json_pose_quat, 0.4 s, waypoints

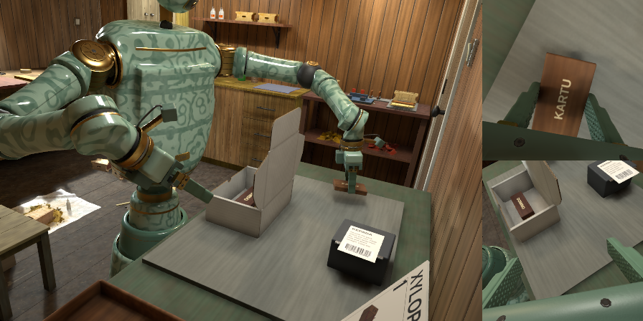R 508 -286 225, 11 75 -65, 99 -13 1, 110. L 583 313 64, 11 8 -99, 55 -83 0, 56. Base. Camera 973 -686 519, -60 71 -37, 74 66 7
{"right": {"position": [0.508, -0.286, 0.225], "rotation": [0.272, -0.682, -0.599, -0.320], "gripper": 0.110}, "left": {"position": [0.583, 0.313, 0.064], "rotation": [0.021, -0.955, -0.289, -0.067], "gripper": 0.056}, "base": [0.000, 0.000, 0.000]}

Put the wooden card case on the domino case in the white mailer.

{"right": {"rotation": [0.272, -0.682, -0.599, -0.319]}, "left": {"position": [0.511, 0.338, 0.082], "rotation": [0.000, -0.989, -0.139, -0.049], "gripper": 0.047}}
